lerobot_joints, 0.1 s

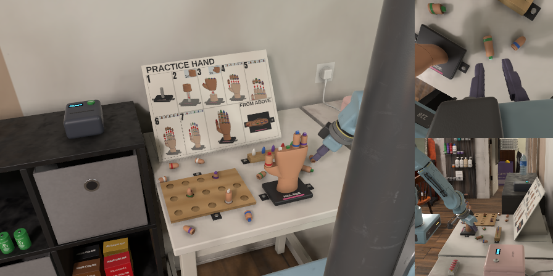R joints 71 42 50 130 -19 12 -61, 459 -142 72, 38 32 -87, 66 -75 1, 27. Torso joints 472. Base. Camera -216 359 608, 83 -23 -51, -28 -96 -3
{"j1.pos": 70.7, "j2.pos": 42.2, "j3.pos": 50.3, "j4.pos": 129.9, "j5.pos": -18.7, "j6.pos": 11.9, "j7.pos": -60.9, "grip.pos": 38, "t1.pos": 472.0, "forward.pos": 0.0, "left.pos": 0.0, "turn_left.pos": 0.0}

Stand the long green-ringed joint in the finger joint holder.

{"j1.pos": 67.9, "j2.pos": 44.6, "j3.pos": 46.2, "j4.pos": 130.3, "j5.pos": -19.0, "j6.pos": 7.4, "j7.pos": -59.9, "grip.pos": 38, "t1.pos": 472.1, "forward.pos": 0.0, "left.pos": -0.1, "turn_left.pos": 0.0}
